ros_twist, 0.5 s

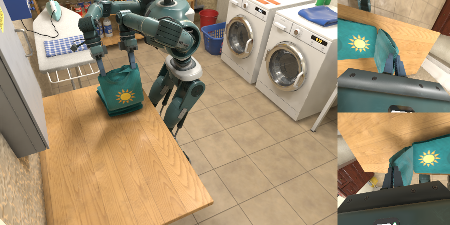R 444 222 284, -5 39 -92, -2 -92 -39, 4. L 305 223 286, 4 37 -93, 1 93 37, 7. Base. Camera 571 1220 928, -30 -67 -68, -91 41 0

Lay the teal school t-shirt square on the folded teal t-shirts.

right_twist: {linear: {x: 0.002, y: -0.017, z: -0.036}, angular: {x: 0.06, y: 0.00, z: 0.00}}
right_gripper: {position: 0.001}
left_twist: {linear: {x: 0.000, y: -0.017, z: -0.037}, angular: {x: 0.07, y: 0.00, z: 0.00}}
left_gripper: {position: 0.007}
cmd_vel: {linear: {x: 0.000, y: 0.000}, angular: {z: 0.000}}
